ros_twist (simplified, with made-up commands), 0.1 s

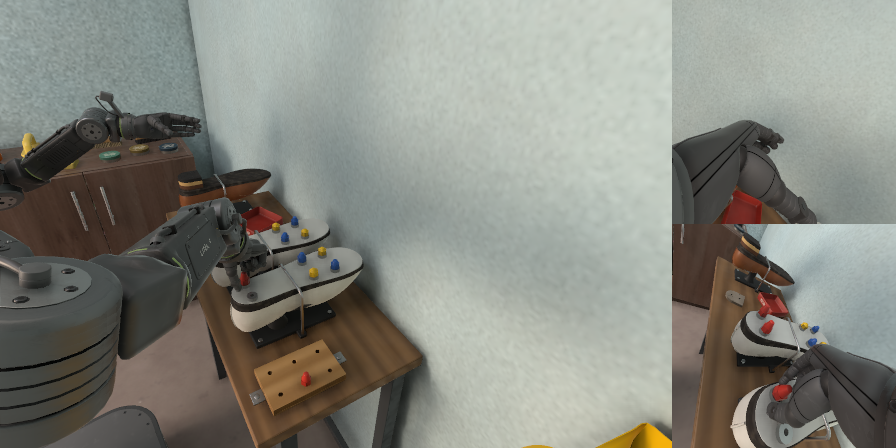R 435 -217 133, -2 -2 -100, 77 64 -2, 14, tips 12 21 104, 13 58 106, 6 36 61, -8 34 54, -18 33 47. L 496 201 302, 51 -85 -9, -86 -52 2, 81, tips 13 10 103, 18 -89 104, 3 -89 105, -11 -90 102, -24 -88 86. Base. Camera 238 -736 592, 53 66 -53, 79 -61 3

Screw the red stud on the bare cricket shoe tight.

right_twist: {linear: {x: 0.000, y: 0.000, z: 0.000}, angular: {x: -0.01, y: -0.01, z: 1.83}}
right_gripper: {position: 0.014}
right_thumb: {thumb_x: 0.000, thumb_y: 0.000, thumb_z: 0.000}
right_index: {index_x: 0.000, index_y: 0.000, index_z: 0.000}
right_middle: {middle_x: 0.000, middle_y: -0.001, middle_z: 0.010}
right_ring: {ring_x: 0.000, ring_y: 0.000, ring_z: 0.000}
right_little: {little_x: 0.000, little_y: 0.000, little_z: 0.000}
left_twist: {linear: {x: 0.000, y: 0.000, z: 0.000}, angular: {x: 0.00, y: 0.00, z: 0.00}}
left_gripper: {position: 0.081}
left_thumb: {thumb_x: 0.000, thumb_y: 0.000, thumb_z: 0.000}
left_index: {index_x: 0.000, index_y: 0.000, index_z: 0.000}
left_middle: {middle_x: 0.000, middle_y: 0.000, middle_z: 0.000}
left_ring: {ring_x: 0.000, ring_y: 0.000, ring_z: 0.000}
left_little: {little_x: 0.000, little_y: 0.000, little_z: 0.000}
cmd_vel: {linear: {x: 0.000, y: 0.000}, angular: {z: 0.00}}
